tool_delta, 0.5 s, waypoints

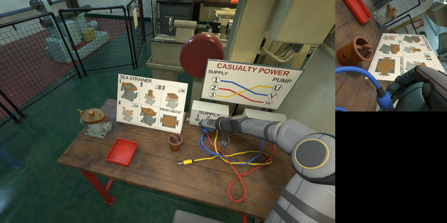R 186 612 498, 4 94 34, -84 -15 52, 14, tips 10 23 104, 18 49 105, 4 50 106. Base. Camera 754, 0 70 72, 100 0 0

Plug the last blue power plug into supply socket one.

R481550596493493466486t504518494i499490496m500492496 B500500500
